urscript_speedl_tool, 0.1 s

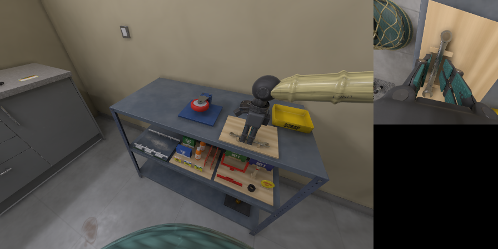R 272 432 428, 1 100 -1, 47 1 88, 30. Camera 466, 0 64 77, 100 0 0

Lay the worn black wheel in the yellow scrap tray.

speedl(in_tool([0.005, -0.003, -0.056, 0.00, 0.00, 0.00]), a=5)
rq_move(187)
